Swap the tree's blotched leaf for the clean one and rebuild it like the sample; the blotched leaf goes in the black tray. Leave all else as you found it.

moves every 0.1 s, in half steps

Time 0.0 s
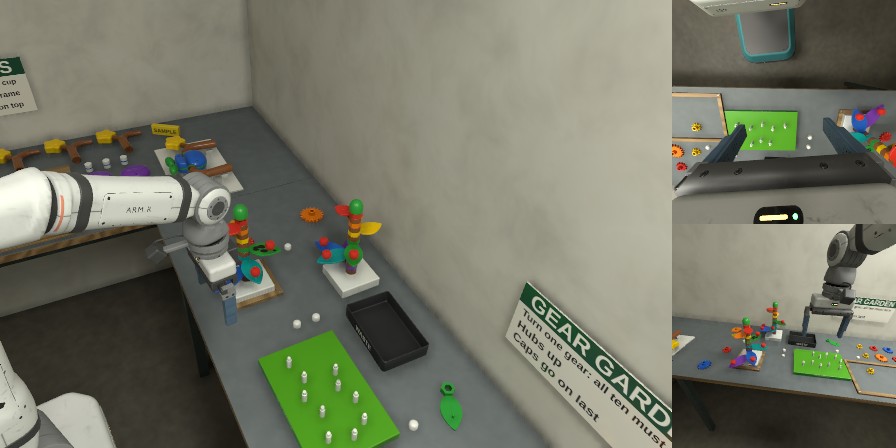C540 R451683412500600500444500583110e396591344

hold
B503500500
B512500500
B523500500
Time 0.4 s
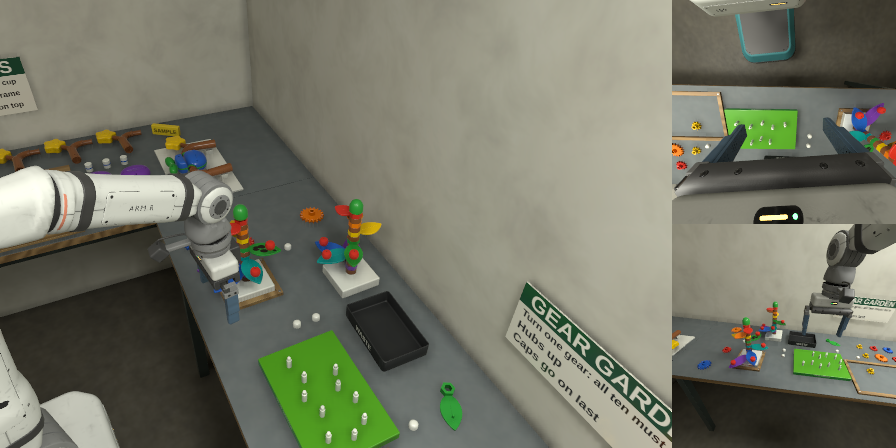C540 R453683414500600500444500583110e397591345

B533500500
B541500500
B546500500
B547500501
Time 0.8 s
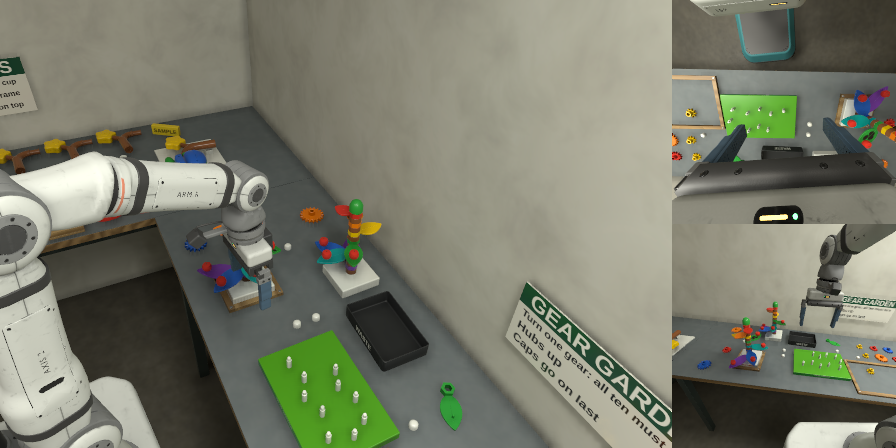C540 R467683423500600500444500583110e410591354

B545500501
B539500501
B530500501
B519500501
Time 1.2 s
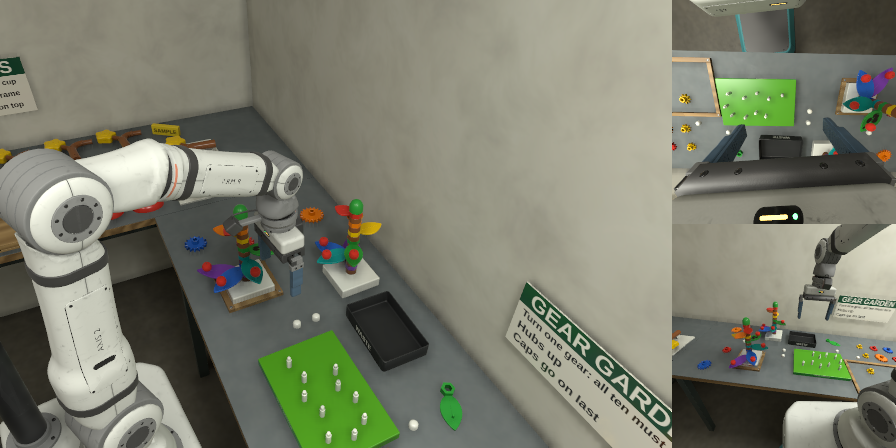C540 R479683431499600499444500583110e423591363

hold
hold
hold
hold
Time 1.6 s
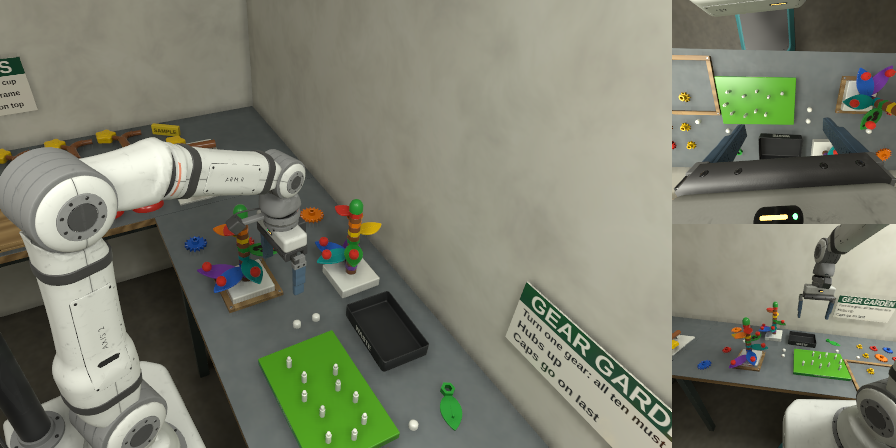C540 R480683432500600500444500583110e425591364

hold
hold
R495500512500510500460 B500500500
R487500527500524500460
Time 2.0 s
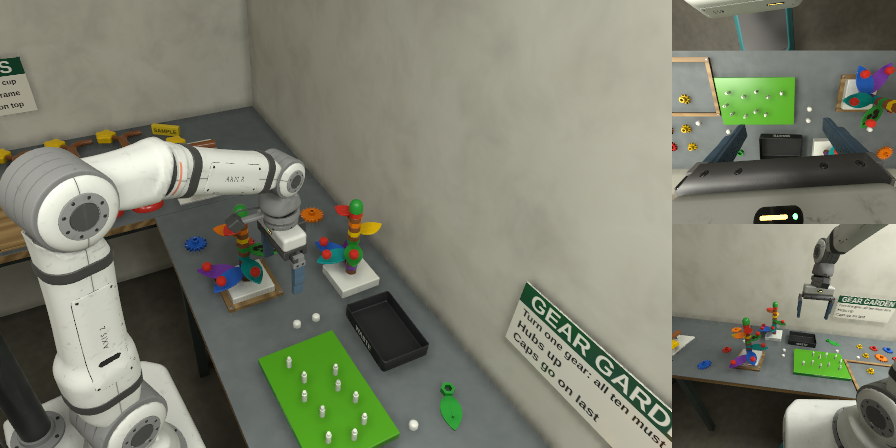C540 R479683432500600500446500584110e425591364

R475498556500546500460
R464498578500566500460
R455498598501584502463
R451498609503592501500
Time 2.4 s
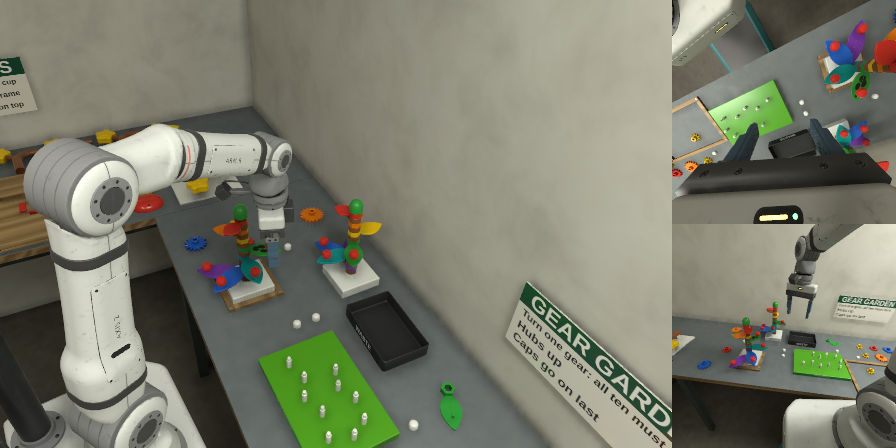C540 R472683450499600499493500600069e428591371

R450498612503596501500
R448498611500598500500
R449498613501598502500
R449498613503598501500
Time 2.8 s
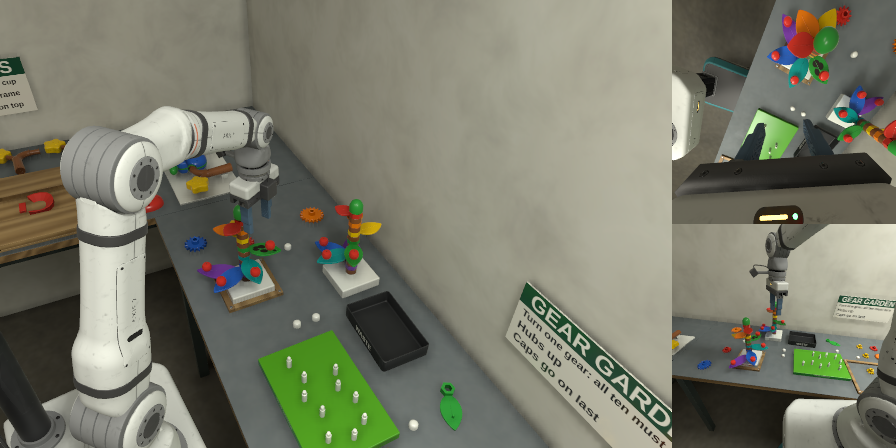C540 R463682469500600499550501587054e431595386

R449498610503598501500
R449498610500596500500
R454498606500590500500
R459498594503580501500
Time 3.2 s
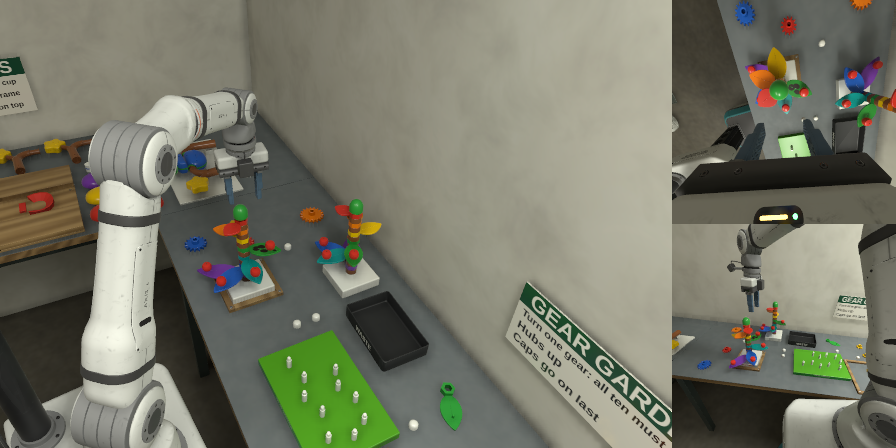C540 R452682494500600499595500531054e431601403

R471498565503558501500
R481498537501536502500
R491500518500518500500
R496498509502508499500
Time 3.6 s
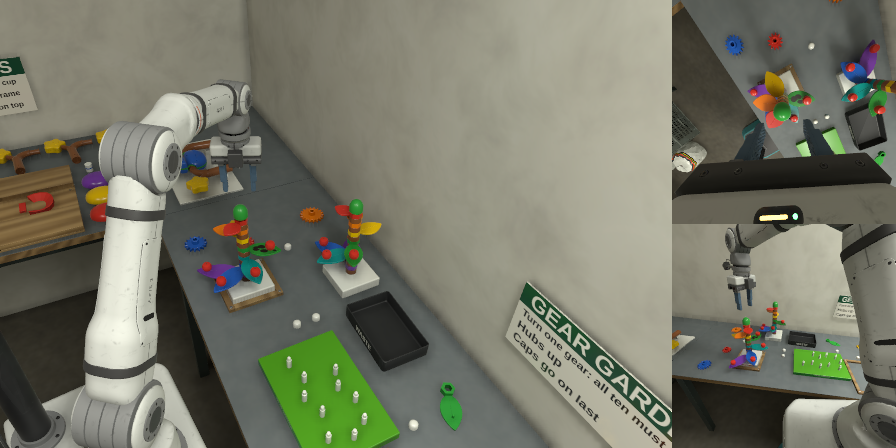C540 R448682501500600500600500508054e431605411

hold
R500500500500502500500
R500500500
hold
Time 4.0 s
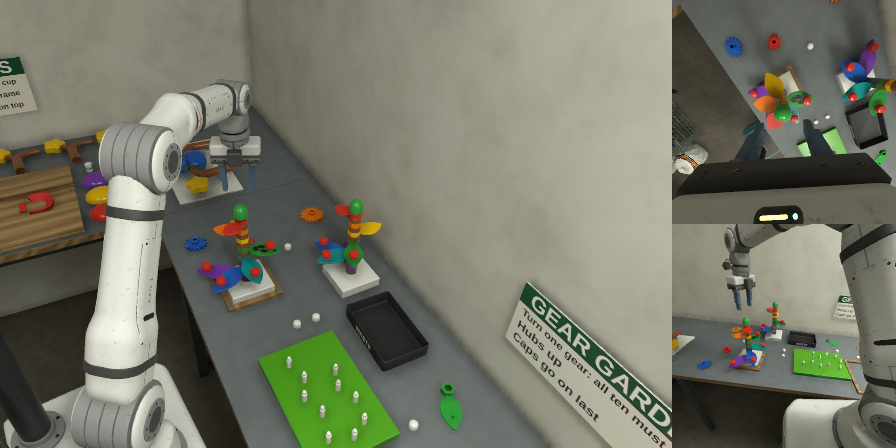C540 R448682502500600500600500507054e431605411

hold
hold
R499512498
R497526495
R497546495500502500500
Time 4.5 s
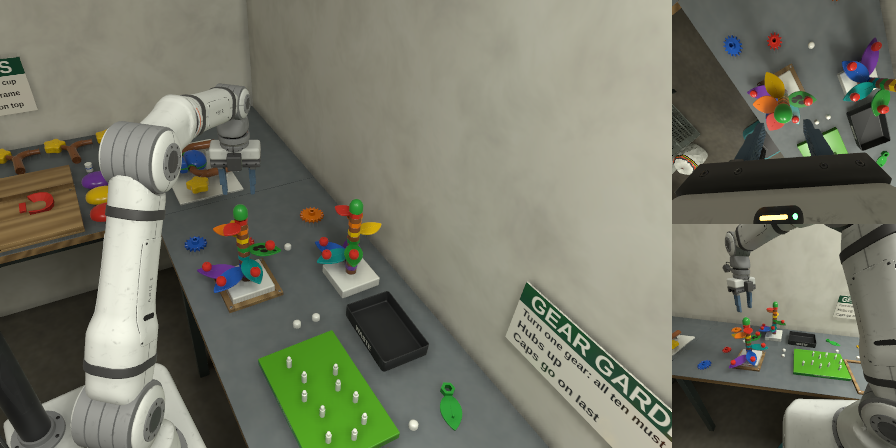C540 R448685501500600500600500507054e431606411

R495560496
R497566499
R499562498
R502546499
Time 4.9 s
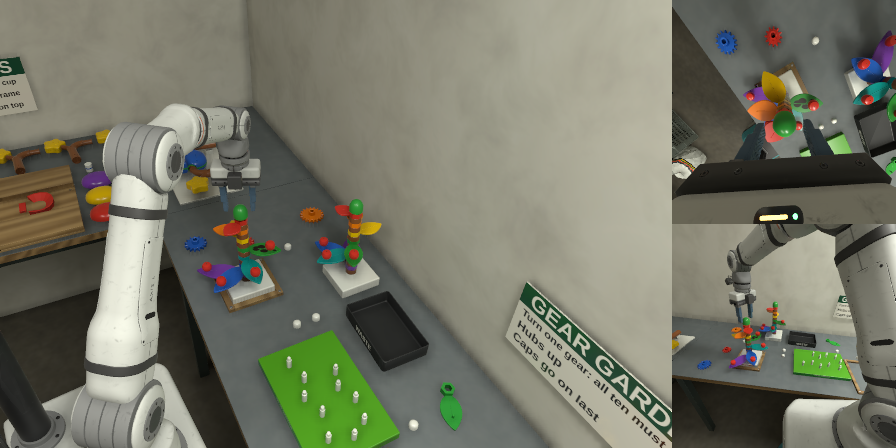C540 R447698501500600500600500506054e431607414

R502532499
R500516500
R498510501
hold
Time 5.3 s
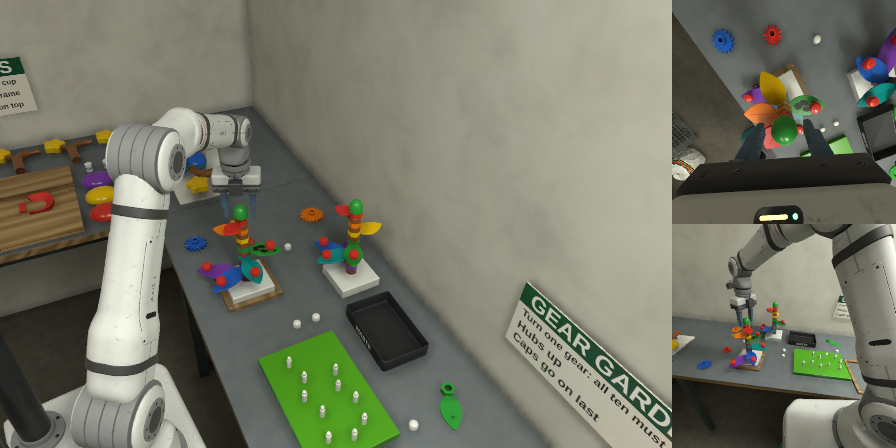C540 R447701501500600500600500506054e431608415

hold
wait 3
R502500499
R504500498500500500460
R502498499500500500460
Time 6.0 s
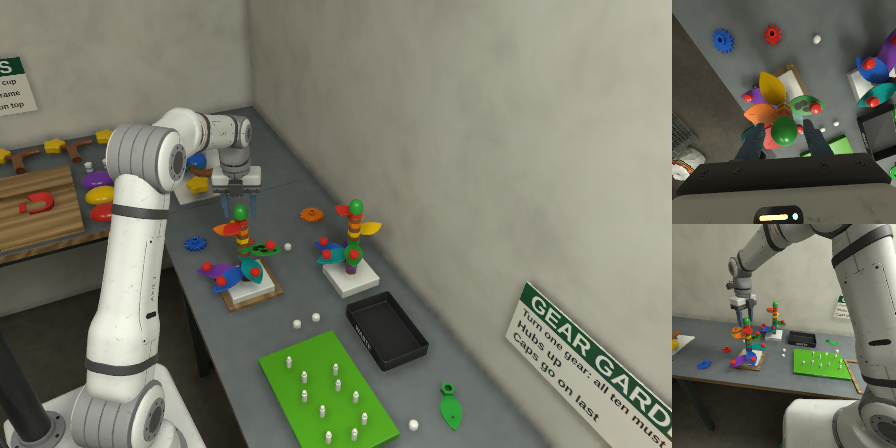C540 R447702501500600500600500506052e431608415

R500498500500500500460
R500500500500500500460
R500500500500500500464
hold
hold
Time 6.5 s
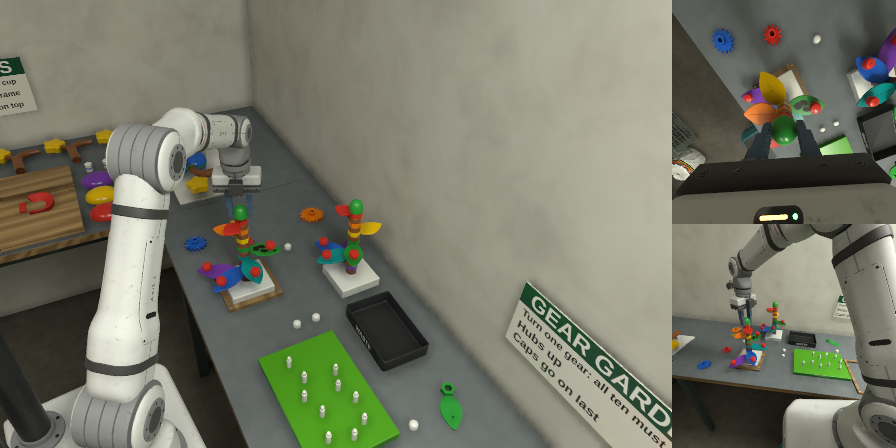C540 R447702501500600500600500506035e431608415

hold
R500500500500488500500
R502500499500474500500
R500500500500452500500
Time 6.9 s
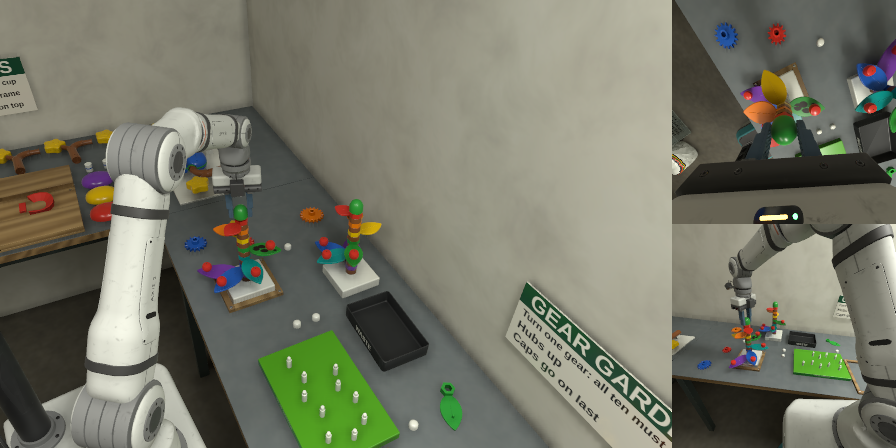C540 R447702501500600500599500517035e431608415

R500500500500434500500
R500500500500410500500
R500500500500394500500
R500500500500384500500
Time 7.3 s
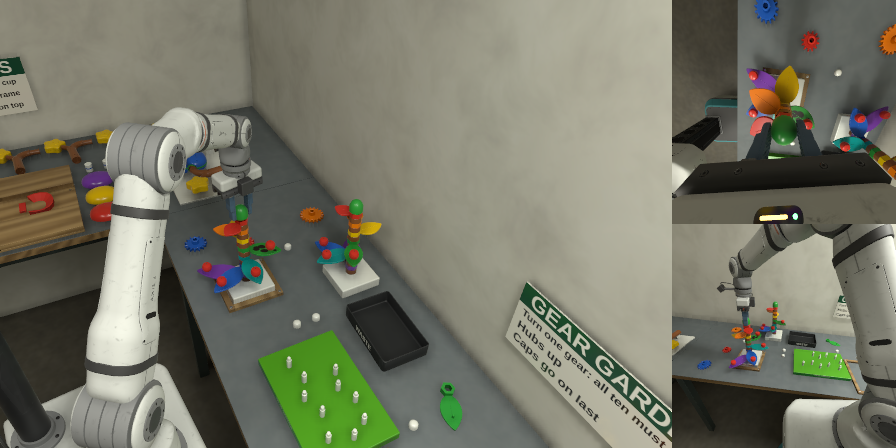C540 R447702501500600500569500573035e431608415

R500500500500384500500
R500500500500384500500
R500500500499384498500
R500500500499382498500
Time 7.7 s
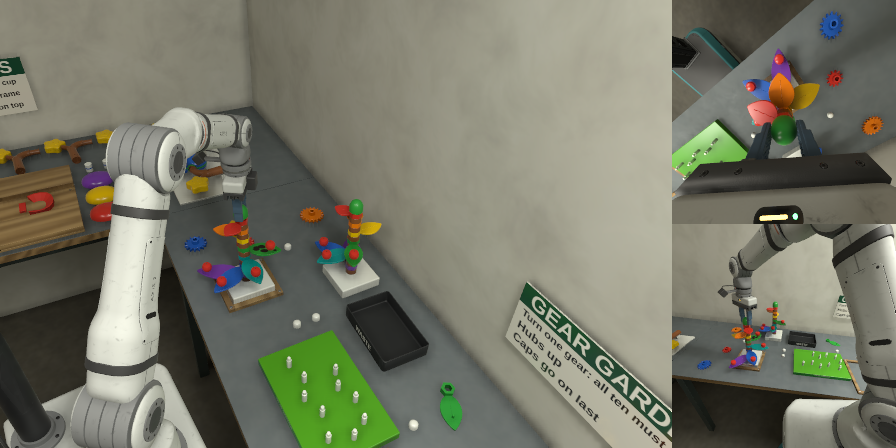C540 R447701501500600500495500600035e431608415

R500500500499382498500
R500500500500384500500
R500500500500384500500
R500500500499382498500
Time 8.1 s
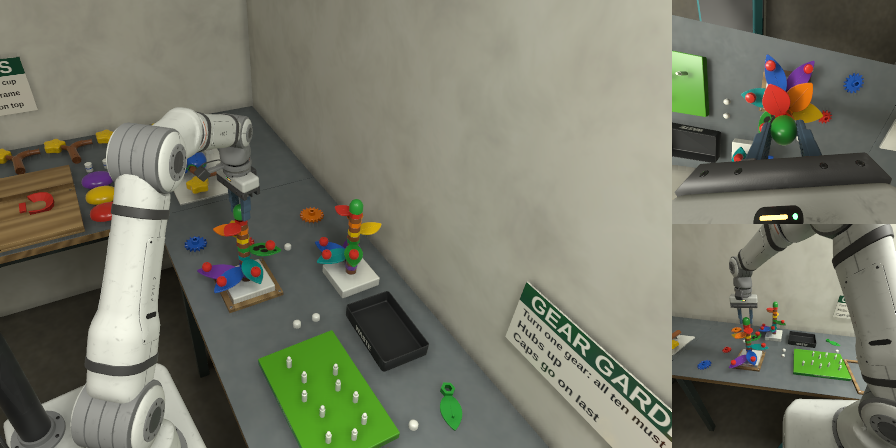C540 R447701501499600500431500572035e431608415

R500500500501382497500
R500500500502384499500
R500500500501384497500
R500500500499384498500
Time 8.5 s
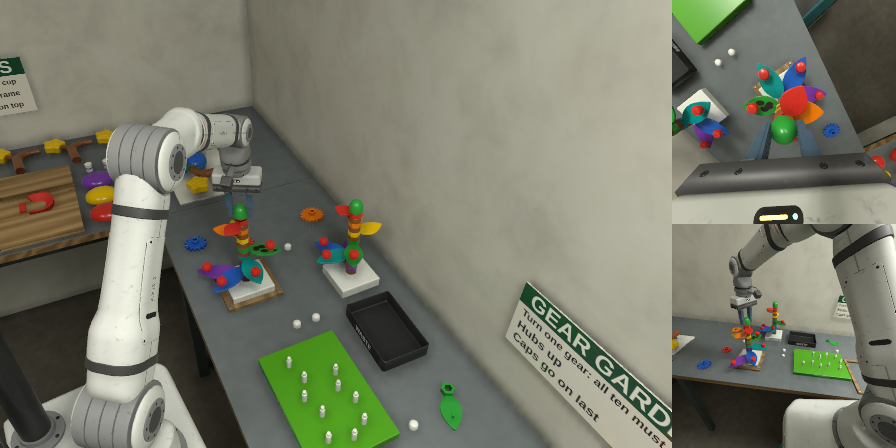C540 R447701501499600500401499489035e431608415

R500500500501382497500
R500500500501382497500
R500500500501384497500
R502500499502384499500
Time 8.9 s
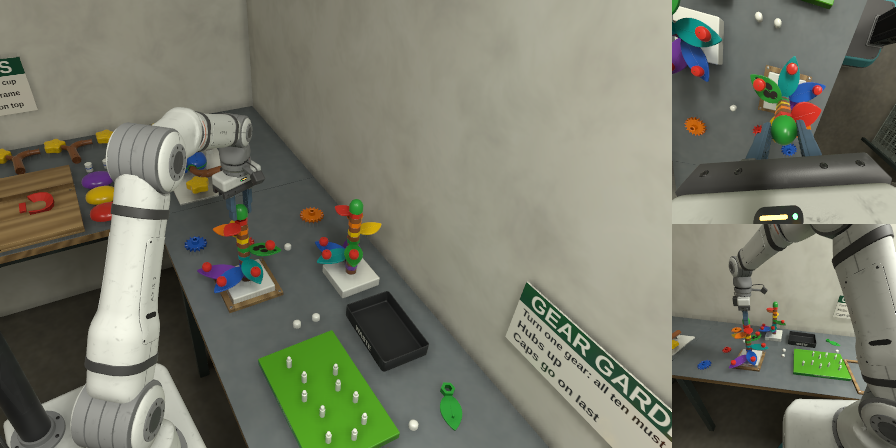C540 R447701501499600499439499421035e431608415

R502500499502384499500
R500500500502382499500
R500500500501382497500
R501500502502384499500
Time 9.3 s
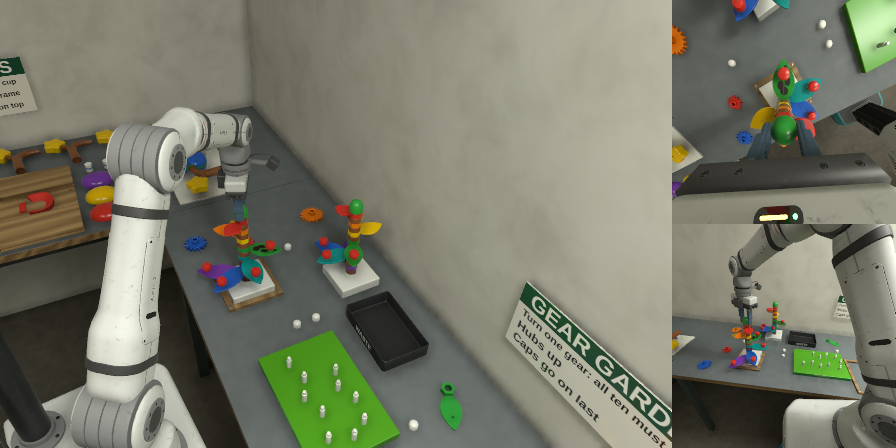C540 R447701501500600499516499401035e431608415

R500500500502384499500
R500500500502384499500
R500500500502388499500
R500500500502410499500
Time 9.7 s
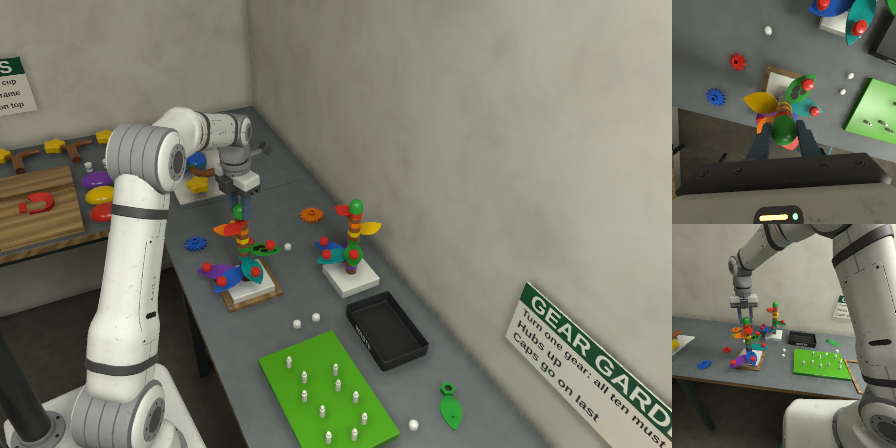C540 R447701501500600500581500441035e431608415

R500500500500438500500
R500500500500468500500
hold
hold
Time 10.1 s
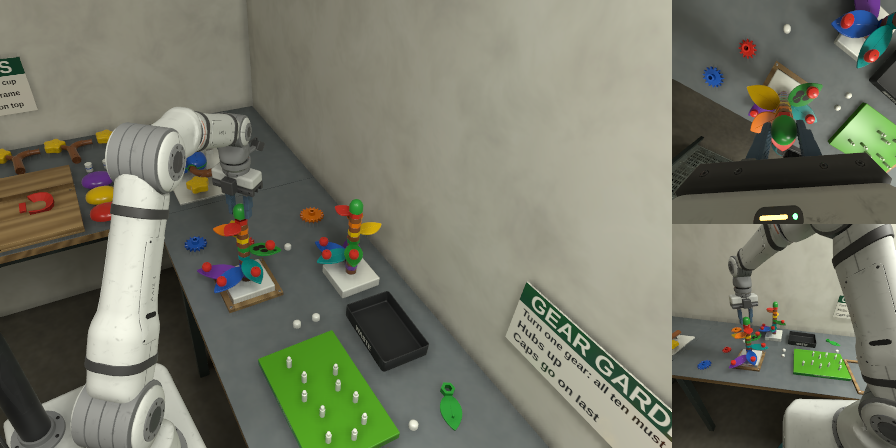C540 R447701501500600500591500459035e431608415

hold
R500500500500500500510
hold
hold
hold
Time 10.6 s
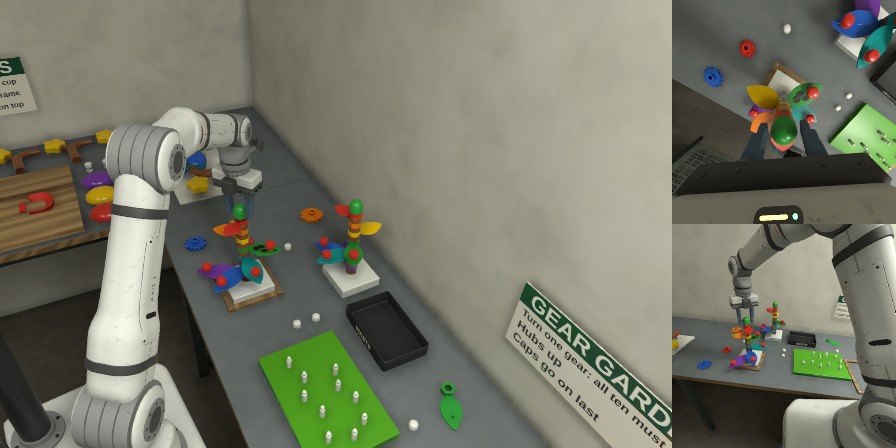C540 R447701501500600500591500459045e431608415

R500500500501516502500
R500500500501542502500
R502500499500572500500
R500498500500596500500
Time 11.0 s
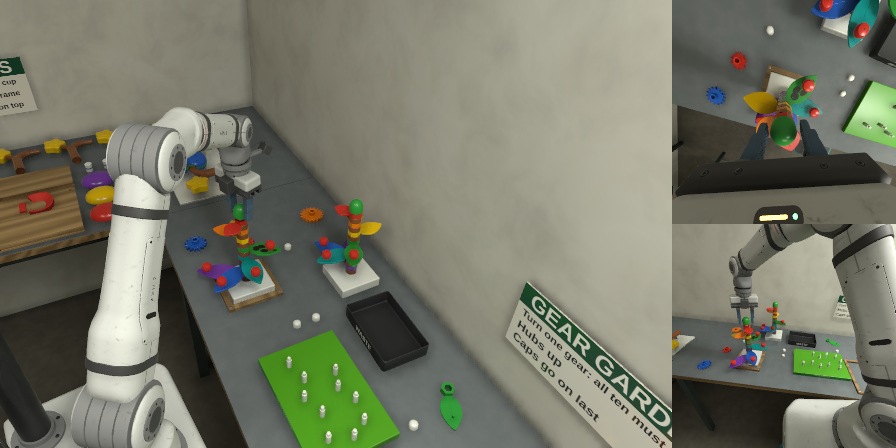C540 R448701501500600500572500430045e431608415

R500498500500612500500
R500500500500618500500
R499500498500620500500
R499500498500620500500
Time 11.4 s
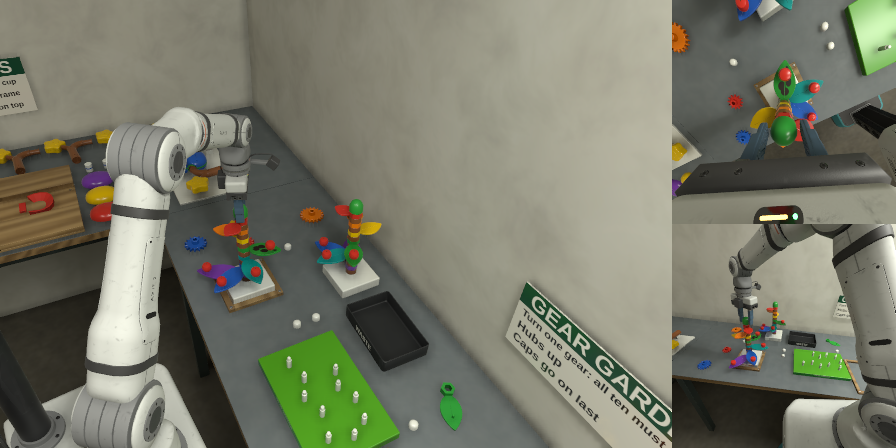C540 R447701501500600500498500400045e431608415

R500498500500620500500
R500500500500620500500
R500500500501620502500
R500500500501620502500
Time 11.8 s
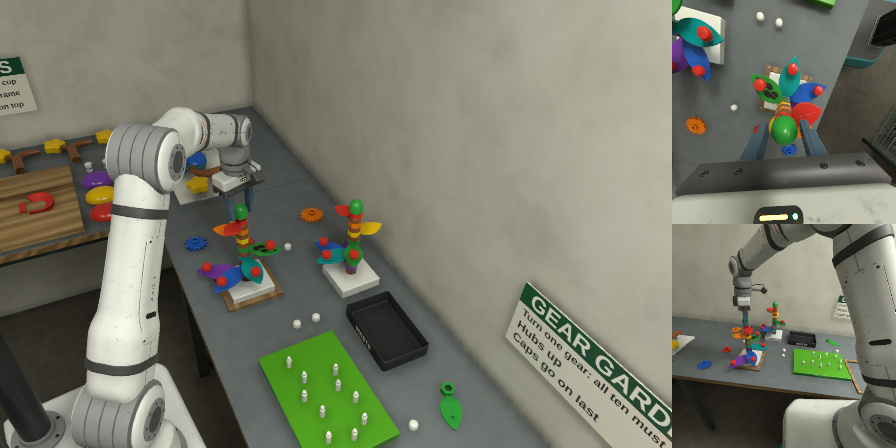C540 R447701501500600500425500434045e431608415

R500498500500620500500
R500500500500620500500
R498500501500618500500
R499500498501618502500
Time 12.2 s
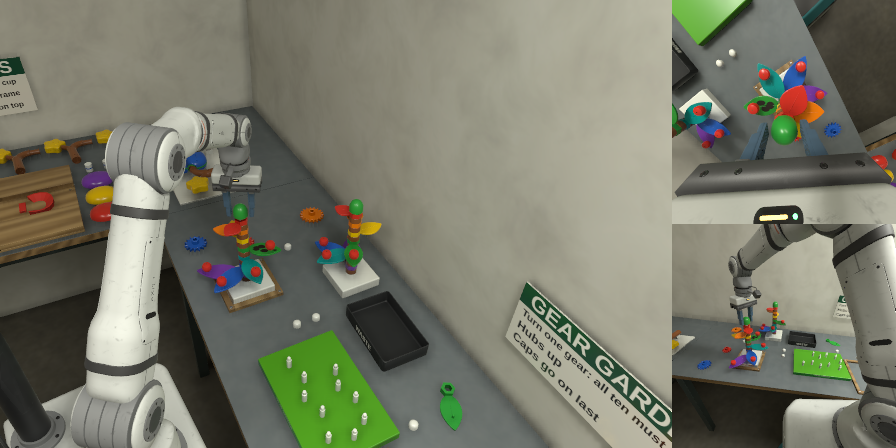C540 R447701501500600500400500501045e431608415

R500500500501620502500
R500500500501620502500
R500500500500620500500
R500500500500620500500
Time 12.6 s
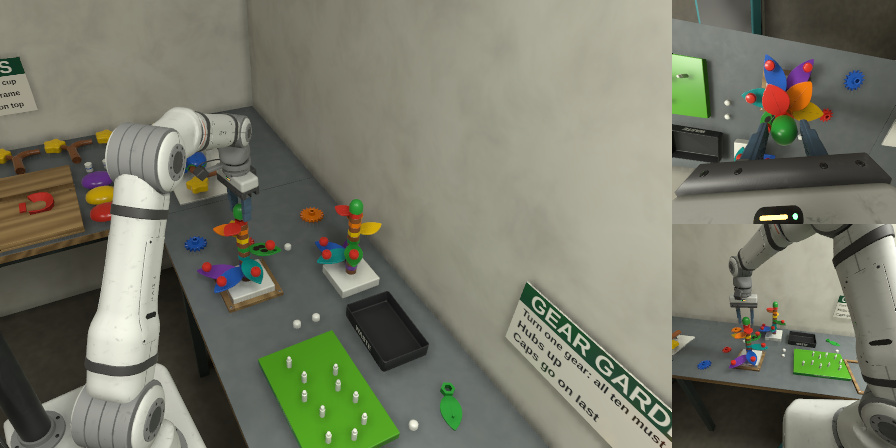C540 R447701501500600500441500581045e431608415

R500500500500620500500
R500498500501618502500
R500498500501604502500
R500498500501576502500
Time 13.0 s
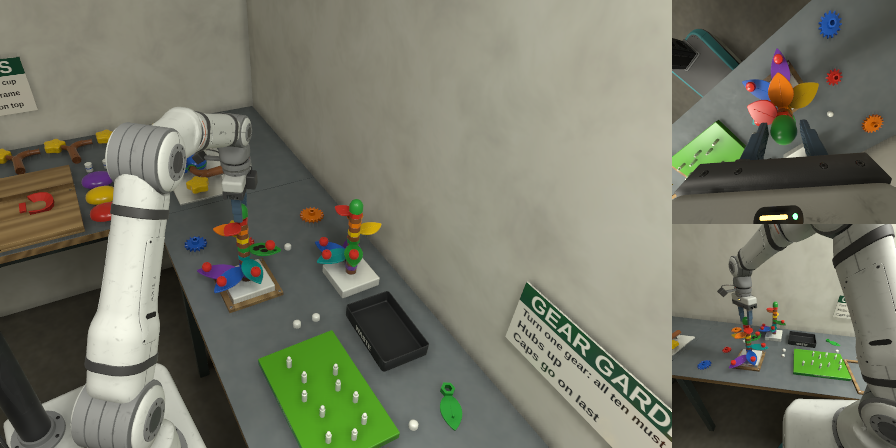C540 R447701501500600500513500599045e431608415

R499500498500546500500
R500500500500520500500
R500500500
hold
R499500498500500500460
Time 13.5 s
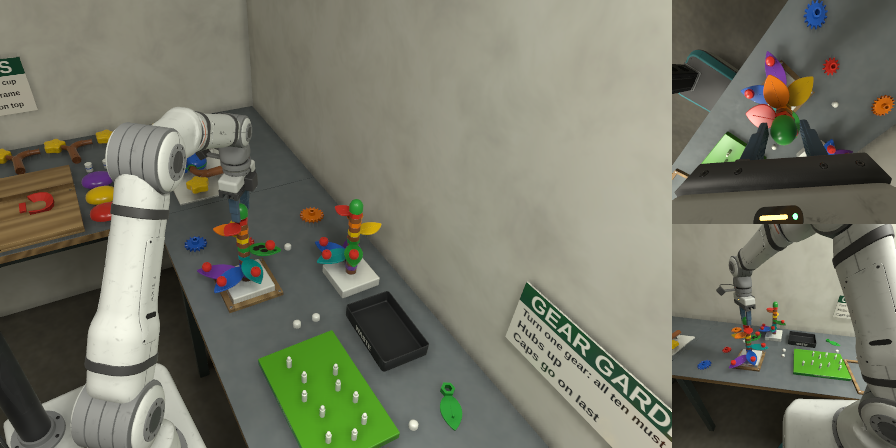C540 R447701501500600500527500596045e431608415

R499500498500500500460
R500500500500500500460
R500500500500500500461
hold
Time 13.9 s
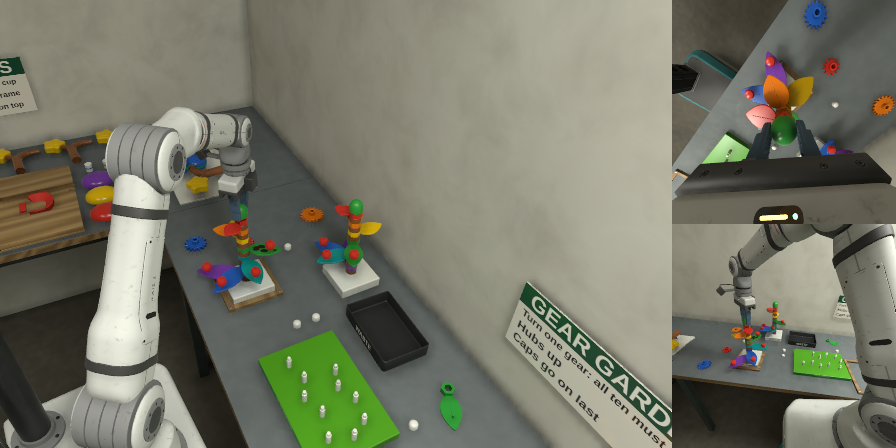C540 R447701501500600500527500596034e431608415

hold
R500500500500488500500
R500500500500468500500
R500500500500440500500
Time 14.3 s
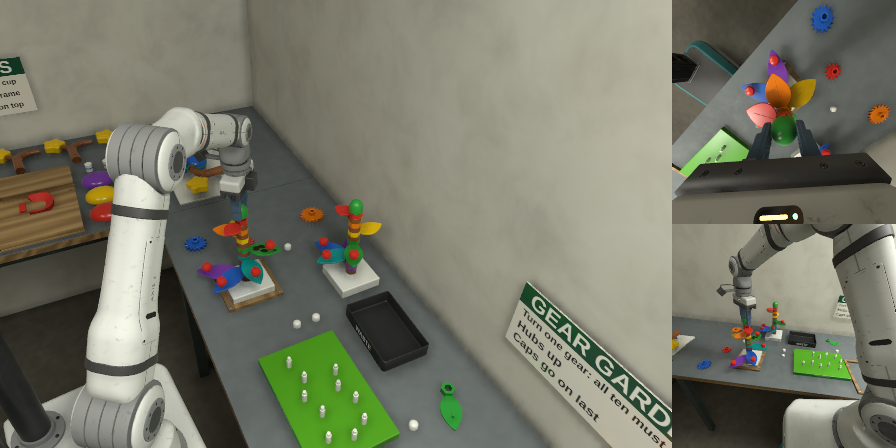C540 R447701501500600500518500598034e431608415

R500498500500414500500
R500498500500396500500
R500498500499390498500
R500498500499390498500
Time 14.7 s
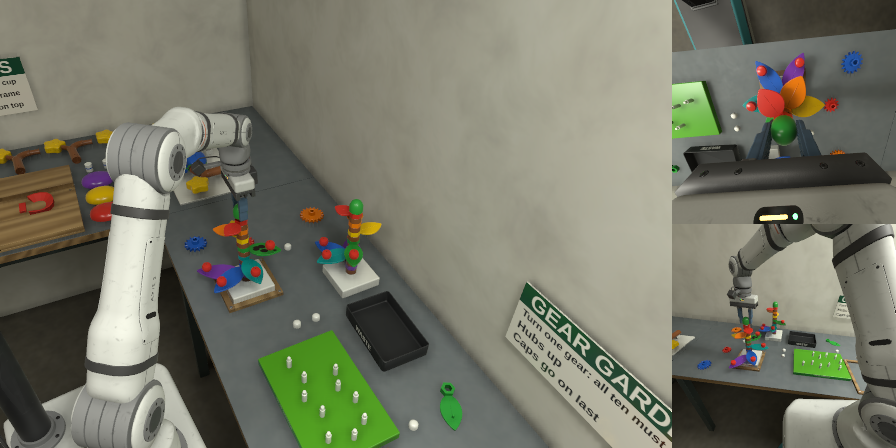C540 R447701501500600500445500584034e431608415

R502498499500390500500
R502498499502390499500
R500498500501390497500
R500500500501390497500
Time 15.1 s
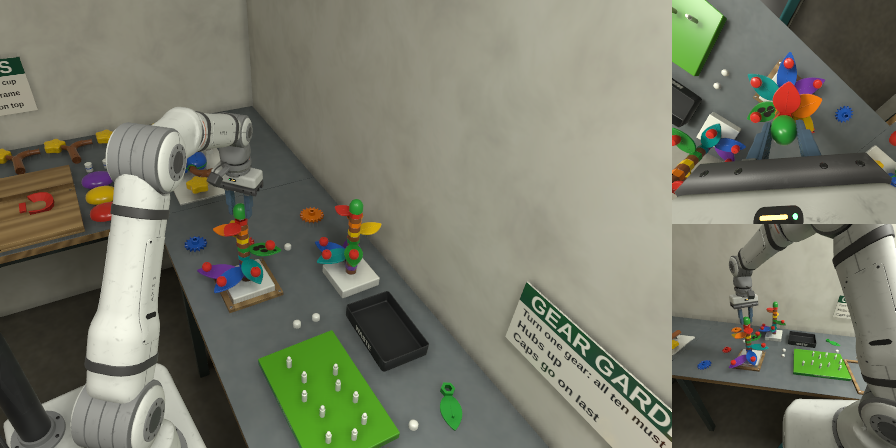C540 R447701501499600500405499532034e431608415

R500500500501390497500
R502498499502390499500
R500498500502390499500
R500498500501390497500
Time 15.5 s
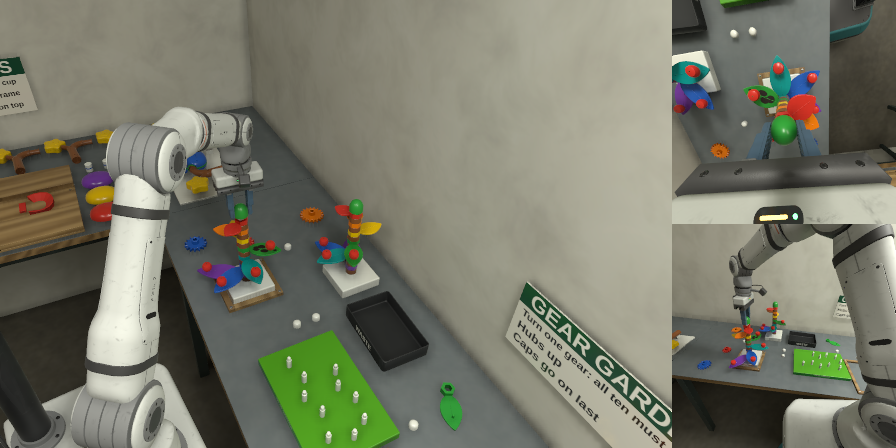C540 R447701501499600500414499449034e431608415

R500498500501390497500
R500498500502390499500
R500498500502390499500
R500498500502390499500
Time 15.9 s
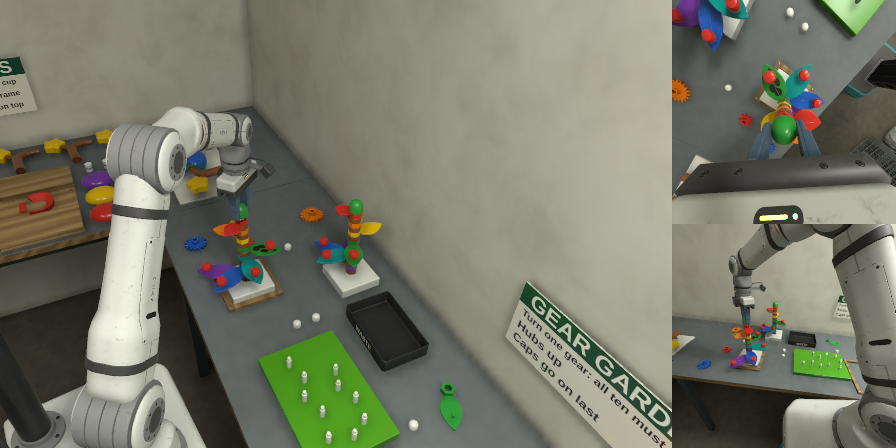C540 R447701501500600499473499404034e431608415

R500498500502390499500
R500498500502390499500
R500498500502390499500
R500498500502390499500
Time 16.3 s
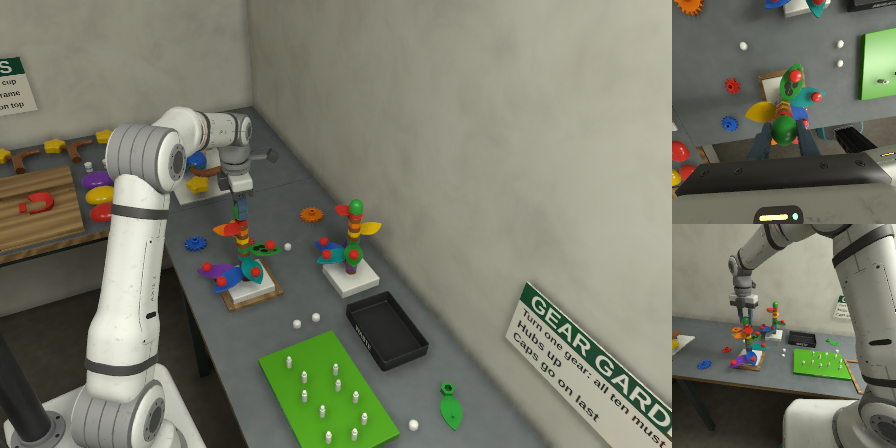C540 R447701501500600499547499412034e431608415

R500498500502390499500
R500498500502404499500
R500498500500428500500
R500500500500456500500
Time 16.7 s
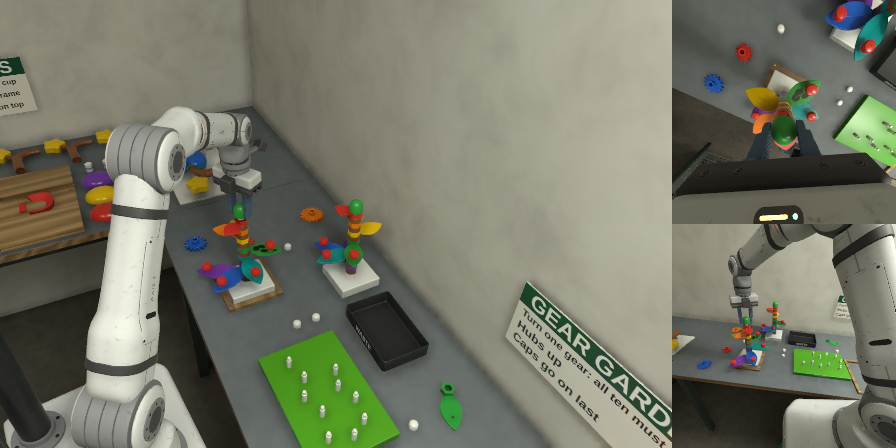C540 R447700501500600499589500454034e431608415

R500500500500480500500
hold
hold
R502498499500500500510
hold
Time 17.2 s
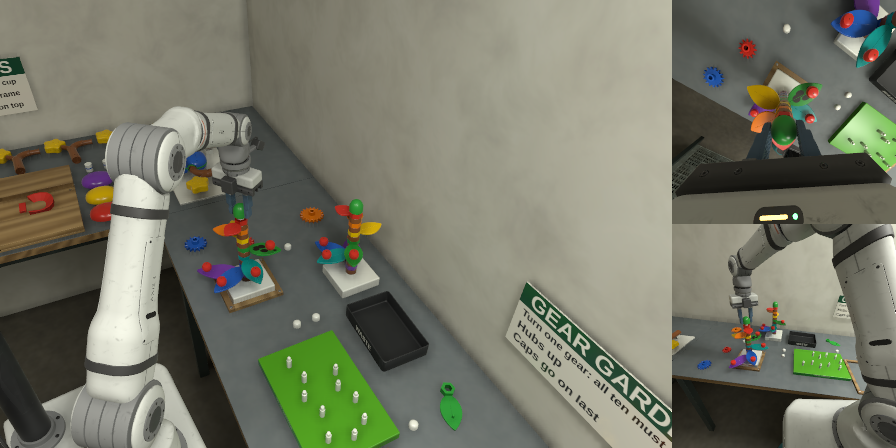C540 R447700501500600499591500459034e431608415

hold
R500500500
R498500501500504500500
R498500501500528500500
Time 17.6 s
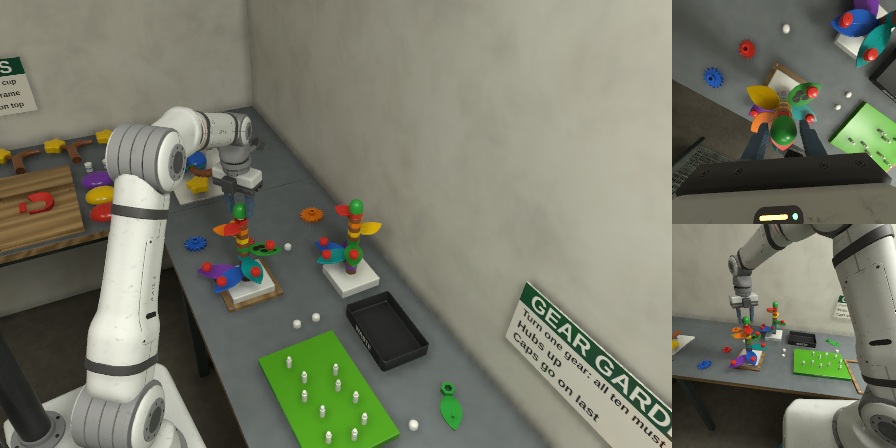C540 R447700501500600499590500456044e431608415

R500500500501556502500
R500500500501586502500
R502500499500606500500
R499498498500616500500
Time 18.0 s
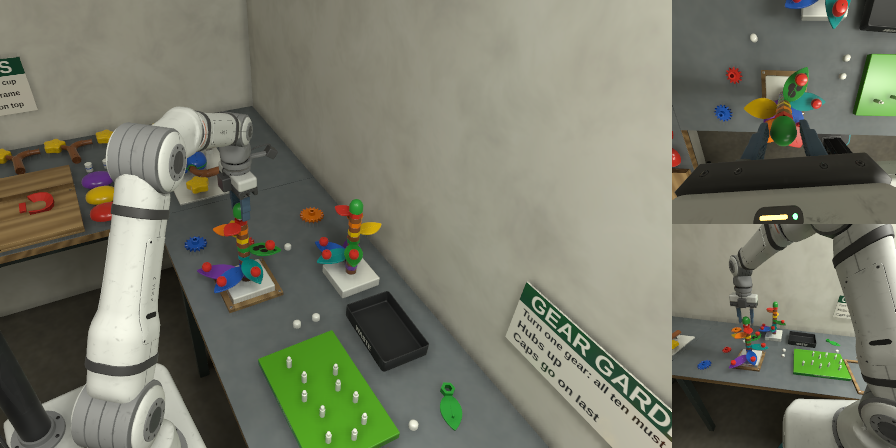C540 R448700501500600500548500412044e431608415

R499500498500618500500
R500500500500620500500
R500500500500620500500
R500500500500620500500
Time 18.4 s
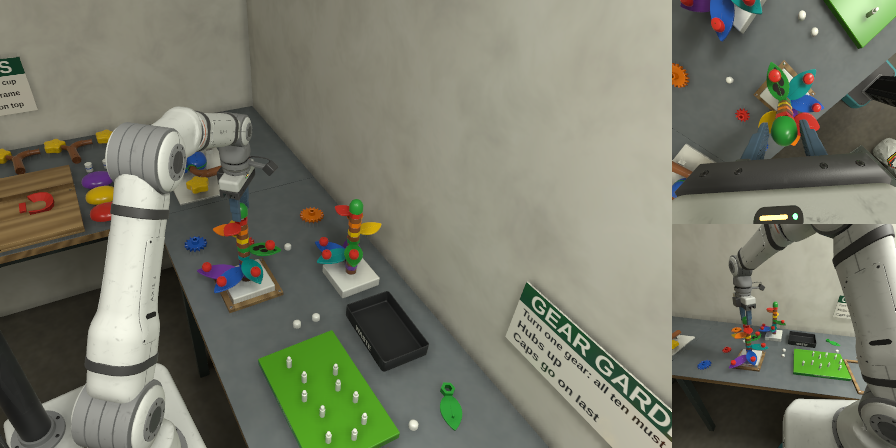C540 R448700501500600500467500405044e431608415

R499498498500620500500
R500500500500620500500
R500500500501620502500
R500500500501618502500
